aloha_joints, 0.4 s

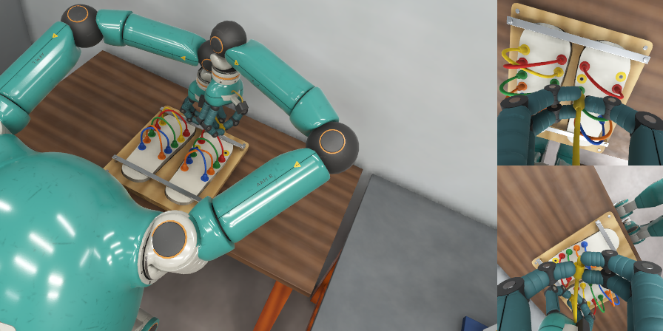R joints 149 70 -85 110 -55 102 103, 413 -152 1012, -7 -9 -99, -87 50 1, 5, tips 0 -13 129, 12 9 131, -12 9 130. L joints 139 32 -85 82 -74 93 1, 501 -54 912, 6 9 -99, 21 -98 -8, 2, tips 0 12 129, 12 -7 131, -12 -6 130. Torso joints 329. Base. Camera -255 -421 1752, 62 17 -76, 43 -89 15
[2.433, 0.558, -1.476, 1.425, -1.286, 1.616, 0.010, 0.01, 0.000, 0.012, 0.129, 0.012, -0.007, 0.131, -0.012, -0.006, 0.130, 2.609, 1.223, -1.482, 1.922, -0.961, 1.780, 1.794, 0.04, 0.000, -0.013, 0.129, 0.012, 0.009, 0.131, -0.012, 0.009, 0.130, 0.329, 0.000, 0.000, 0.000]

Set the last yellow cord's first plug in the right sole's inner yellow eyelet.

[2.319, 0.576, -1.447, 1.434, -1.289, 1.564, -0.475, 0.00, 0.000, 0.008, 0.127, 0.012, -0.001, 0.127, -0.012, -0.003, 0.129, 2.537, 1.251, -1.533, 2.074, -1.079, 1.555, 1.897, 0.00, 0.000, -0.008, 0.126, 0.012, 0.004, 0.128, -0.012, 0.003, 0.127, 0.329, 0.000, 0.000, 0.000]
